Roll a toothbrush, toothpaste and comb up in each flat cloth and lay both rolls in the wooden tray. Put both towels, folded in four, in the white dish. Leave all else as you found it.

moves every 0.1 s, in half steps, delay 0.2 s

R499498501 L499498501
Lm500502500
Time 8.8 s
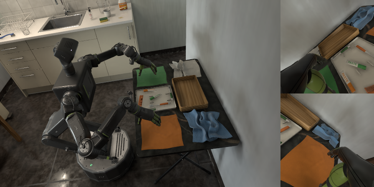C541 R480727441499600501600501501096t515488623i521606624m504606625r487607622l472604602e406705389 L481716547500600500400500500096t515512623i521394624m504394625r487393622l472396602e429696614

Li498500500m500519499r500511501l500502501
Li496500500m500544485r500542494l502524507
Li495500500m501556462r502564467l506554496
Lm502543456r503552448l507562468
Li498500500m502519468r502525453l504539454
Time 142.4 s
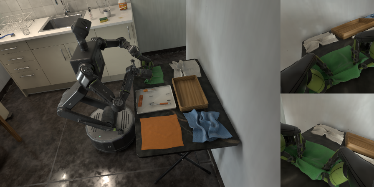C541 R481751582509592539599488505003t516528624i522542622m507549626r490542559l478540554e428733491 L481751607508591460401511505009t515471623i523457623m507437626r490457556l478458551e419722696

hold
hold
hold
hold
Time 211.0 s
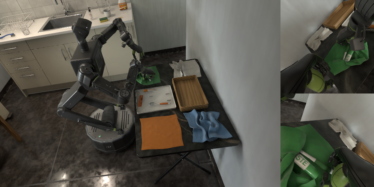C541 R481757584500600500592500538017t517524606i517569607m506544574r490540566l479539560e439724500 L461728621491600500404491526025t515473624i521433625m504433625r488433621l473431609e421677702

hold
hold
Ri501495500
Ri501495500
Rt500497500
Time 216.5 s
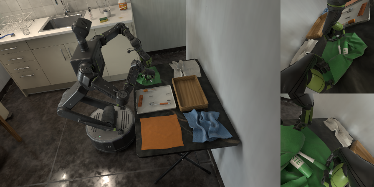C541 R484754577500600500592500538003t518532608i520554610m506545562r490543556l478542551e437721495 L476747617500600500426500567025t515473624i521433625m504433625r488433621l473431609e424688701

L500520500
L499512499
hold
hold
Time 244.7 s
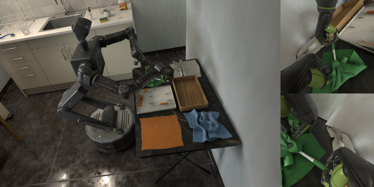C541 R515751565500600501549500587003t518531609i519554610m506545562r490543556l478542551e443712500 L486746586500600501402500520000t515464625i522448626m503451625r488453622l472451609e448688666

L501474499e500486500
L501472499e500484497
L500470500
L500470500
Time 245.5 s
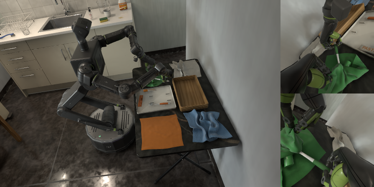C541 R515751565500600501549500587003t518531609i519554610m506545562r490543556l478542551e443712500 L487737585500600500402500520000t515463625i520448626m504453625r488453622l472451609e447682666

L499494501
hold
hold
hold
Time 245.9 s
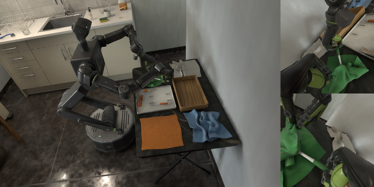C541 R515751565500600501549500587003t518531609i519554610m506545562r490543556l478542551e443712500 L487734585500600501402500520000t515463625i520448626m504453625r488453622l472451609e447681666

L499490501
L499482501
L499478501
L499478501
L499478501
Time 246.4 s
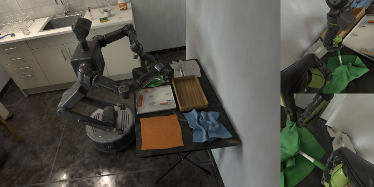C541 R515751565500600501549500587003t517532609i519554610m506545562r490543556l478542551e443712500 L487732585500600500402500520000t515463625i520448626m504453625r488453622l472451609e447680666

L499480501
L499480501
R499498501499500499500 L499478501
L499478501
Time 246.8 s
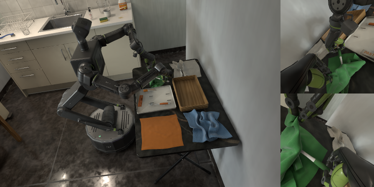C541 R515751565500600501549500587003t517532608i519554610m506545562r490543556l478542551e443712500 L488728586500600501402500520000t515463625i520448626m504453625r488453622l472451609e447678666

L497480503e497486503
R499498499
hold
hold
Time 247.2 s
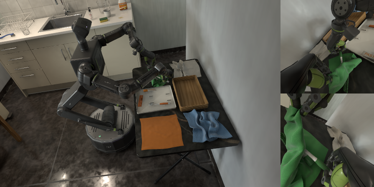C541 R515751565500600500549500587003t517532608i519555610m506545562r490543556l478542551e443712501 L488724586500600501402500520000t515463625i520448626m504453625r488453622l472451609e446676666

hold
hold
L490506505
L485516510
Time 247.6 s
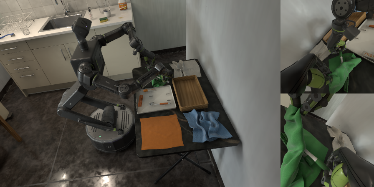C541 R515751565500600500550500587003t517532608i519555610m506545562r490543556l478542551e443712500 L488724586500600501402500520000t515463625i520448626m504453625r488453622l472451609e446676666

L482518513
L481518512499500501500
L481516512
L483512512
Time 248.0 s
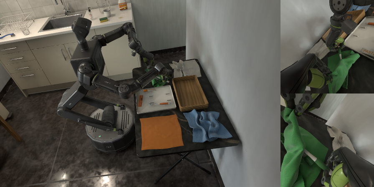C541 R515751565500600500550500587003t517532608i519555610m506545562r490543556l478542551e443712500 L484728588500600500402500520000t515463625i520448626m504453625r488453622l472451609e446678669

L483510512
L482510510
L482508510
L483506509
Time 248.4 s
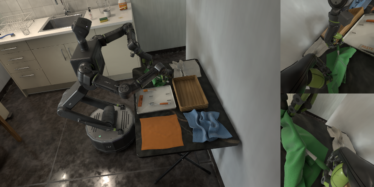C541 R515751565500600500550500587004t518532608i519555610m506545562r490543556l478542551e443712500 L481731590500600500402500520000t515463625i520447626m504453625r488453622l472451609e445680672

L483506509
Rt498506495i501489494 L483506509
L483504509
L485502508
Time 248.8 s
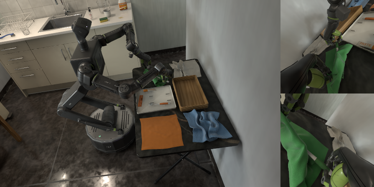C541 R515751565500600500550500587004t518532608i519555610m506545562r490543556l478542551e443712500 L478733592500600500402500520000t515462625i520447626m504453625r488453622l472451609e444681674

L485500508
L485500508t501483494
hold
hold
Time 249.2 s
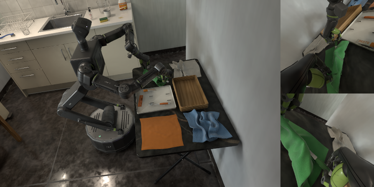C541 R515751565500600500549500587004t519531608i519555610m506545562r490543556l478542551e443712500 L475734593500600500402500520000t516461624i521445627m504453625r488453622l472451609e443681675

hold
hold
hold
hold
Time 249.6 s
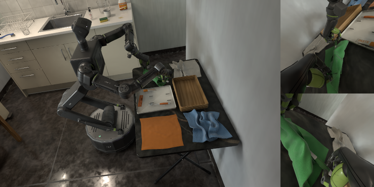C541 R515751565500600500549500587004t519531608i519555610m506545562r490543556l478542551e443712500 L475734594500600500402500520000t516461624i521445627m504453625r488453622l472451609e443681676

hold
hold
hold
hold
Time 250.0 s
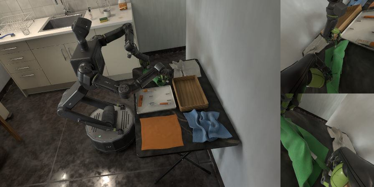C541 R515751565500600500549500587004t519531608i519555610m506545562r490543556l478542551e443712500 L475734594500600500402500520000t516461624i521445627m504453625r488453622l472451609e443681676

hold
hold
hold
hold
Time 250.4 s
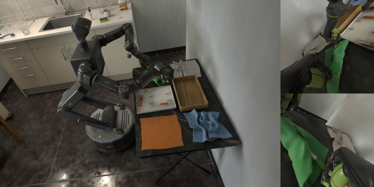C541 R515751565500600500549500587004t519531608i519555610m506545562r490543556l478542551e443712500 L475734594500600500402500520000t516461624i521445627m504453625r488453622l472451609e443681676

hold
hold
hold
Rt497506495i502488493
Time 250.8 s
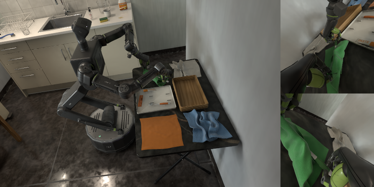C541 R515751565500600500549500587004t519531609i519555610m506545562r490543556l478542551e443712500 L475734594500600500402500520000t516461624i521445627m504453625r488453622l472451609e443681676

hold
hold
Ri499490494
hold
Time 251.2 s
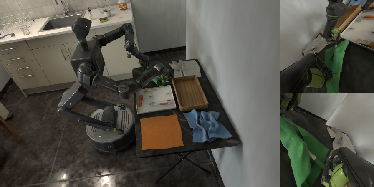C541 R515751565500600500549500587003t519531609i522554610m506545562r490543556l478542551e443712500 L475734594500600500402500520000t516461624i521445627m504453625r488453622l472451609e443681676

hold
hold
hold
hold
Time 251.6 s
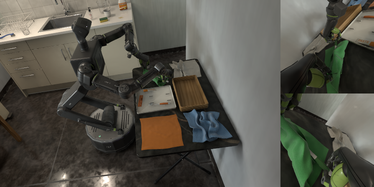C541 R515751565500600500549500587004t518531609i519555610m506545562r490543556l478542551e443712500 L475734594500600500402500520000t516461624i521445627m504453625r488453622l472451609e443681676

hold
hold
hold
hold
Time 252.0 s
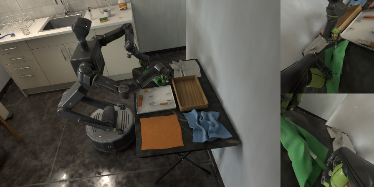C541 R515751565500600500549500587004t518531609i519555610m506545562r490543556l478542551e443712500 L475734594500600500402500520000t516461624i521445627m504453625r488453622l472451609e443681676

hold
hold
hold
hold
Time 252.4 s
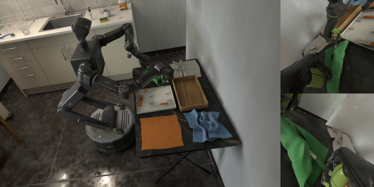C541 R515751565500600500549500587004t518531609i519555610m506545562r490543556l478542551e443712500 L475734594500600500402500520000t516461624i521445627m504453625r488453622l472451609e443681676

hold
hold
hold
hold
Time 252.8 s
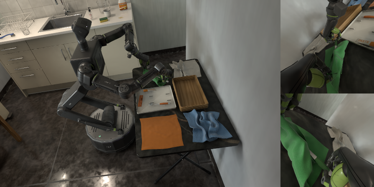C541 R515751565500600500549500587004t518531609i519555610m506545562r490543556l478542551e443712500 L475734594500600500402500520000t516461624i521445627m504453625r488453622l472451609e443681676

hold
hold
hold
hold
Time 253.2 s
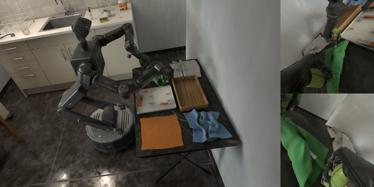C541 R515751565500600500549500587004t518531609i519555610m506545562r490543556l478542551e443712500 L475734594500600500402500520000t516461624i521445627m504453625r488453622l472451609e443681676

hold
hold
hold
hold
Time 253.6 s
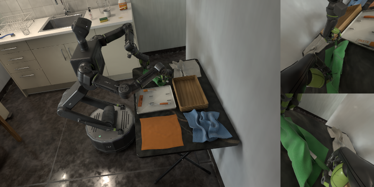C541 R515751565500600500549500587004t518531609i519555610m506545562r490543556l478542551e443712500 L475734594500600500402500520000t516461624i521445627m504453625r488453622l472451609e443681676

hold
hold
hold
hold
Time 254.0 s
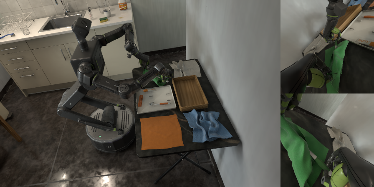C541 R515751565500600500549500587004t518531609i519555610m506545562r490543556l478542551e443712500 L475734594500600500402500520000t516461624i521445627m504453625r488453622l472451609e443681676

hold
hold
hold
hold
hold
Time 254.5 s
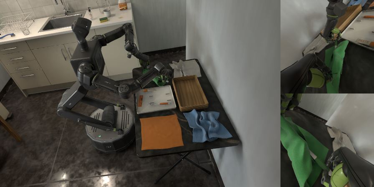C541 R515751565500600500549500587004t518531609i519555610m506545562r490543556l478542551e443712500 L475734594500600500402500520000t516461624i521445627m504453625r488453622l472451609e443681676

hold
hold
hold
hold
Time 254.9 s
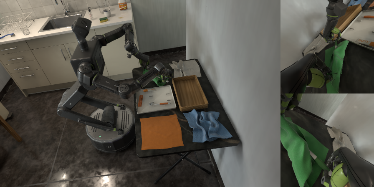C541 R515751565500600500549500587004t518531609i519555610m506545562r490543556l478542551e443712500 L475734594500600500402500520000t516461624i521445627m504453625r488453622l472451609e443681676

hold
hold
hold
hold
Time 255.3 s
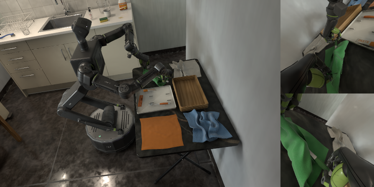C541 R515751565500600500549500587004t518531609i519555610m506545562r490543556l478542551e443712500 L475734594500600500402500520000t516461624i521445627m504453625r488453622l472451609e443681676

hold
hold
hold
hold
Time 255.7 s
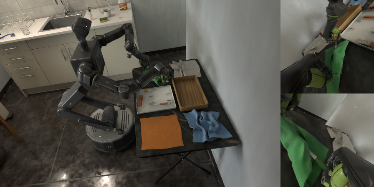C541 R515751565500600500549500587004t518531609i519555610m506545562r490543556l478542551e443712500 L475734594500600500402500520000t516461624i521445627m504453625r488453622l472451609e443681676

hold
L492496503
Rt498509493i503486492m500500501r500500501l500500501 L490496505t501480492i499518493m500505497e497492503
Rt498512491i503484490 L492494506i499519493m500506497
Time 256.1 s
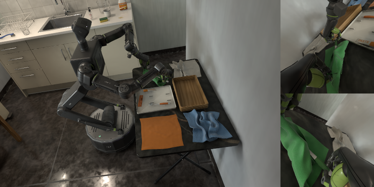C541 R515751565500600500549500587004t518531609i519555610m506545562r490543556l478542551e443712500 L475734594500600500402500520000t517460624i521445627m504453625r488453622l472451609e443681676

L492494506t501480492
Rr500500499l501500500 Li498521492
Rm500500499 L494498503
hold
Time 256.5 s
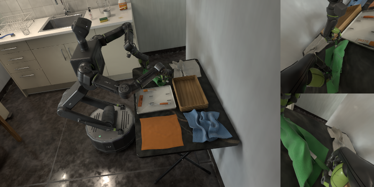C541 R515751565500600500549500587004t518531609i519554609m506545563r490543556l478542552e443712500 L474734594500600500402500520000t517456623i522442628m504458623r488453622l472451609e443680676

Lt501484493
hold
hold
hold
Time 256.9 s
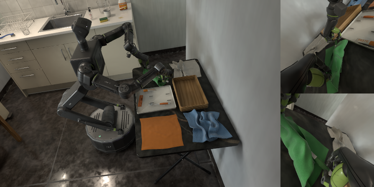C541 R515751565500600500549500587004t518531609i519554609m506545562r490543556l478542551e443712500 L474734594500600500402500520000t516456623i520441628m504457623r488453622l472451609e443680677

hold
L493496502
L490496505
L489496506
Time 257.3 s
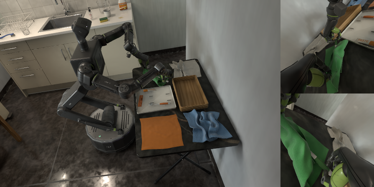C541 R515751565500600500549500587004t518531609i519554609m506545562r490543556l478542551e443712500 L474734594500600500402500520000t516456623i520441628m504457623r488453622l472451609e443680677

L490496507
L493496504
hold
hold
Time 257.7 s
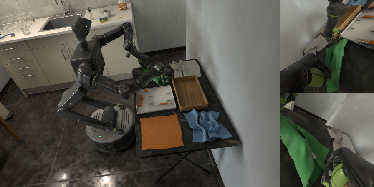C541 R515751565500600500549500587004t519531609i519554609m506545562r490543556l478542551e443712500 L473733595500600500402500520000t516455623i519441628m504457623r488453622l472451609e442680677

hold
hold
hold
hold
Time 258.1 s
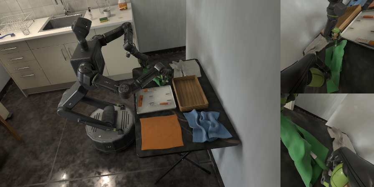C541 R515751565500600500549500587004t519531609i519554609m506545562r490543556l478542551e443712501 L473733595500600500402500520000t516455623i519441628m504457623r488453622l472451609e442680677

hold
hold
hold
hold
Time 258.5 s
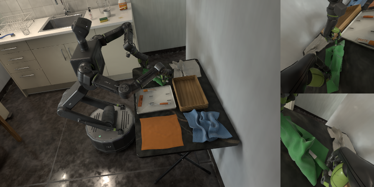C541 R515751565500600500549500587004t519531609i519554609m506545562r490543556l478542551e443712501 L473733595500600500402500520000t516455623i519441628m504457623r488453622l472451609e442680677

hold
hold
Rt496512490i502485491
hold
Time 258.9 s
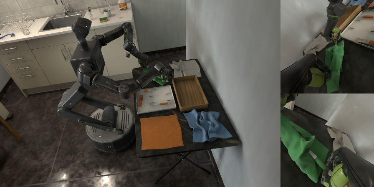C541 R515751565500600500549500587004t519531609i519554609m506545562r490543556l478542551e443712501 L473733595500600500402500520000t516455623i519441628m504457623r488453622l472451609e442680677

hold
hold
hold
hold
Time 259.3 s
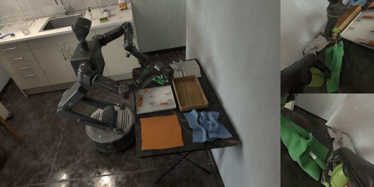C541 R515751565500600500549500587003t518532609i520554609m506545562r490543556l478542551e443712501 L473733595500600500402500520000t516455623i519441628m504458623r488453622l472451609e442680677

hold
hold
hold
hold
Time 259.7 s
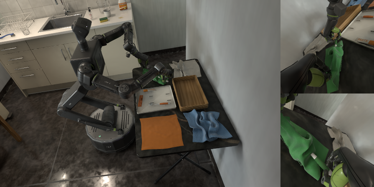C541 R515751565500600500549500587003t518532608i520554609m506545562r490543556l478542551e443712501 L473733595500600500402500520000t516455623i519441628m504458623r488453622l472451609e442680677

hold
hold
hold
hold
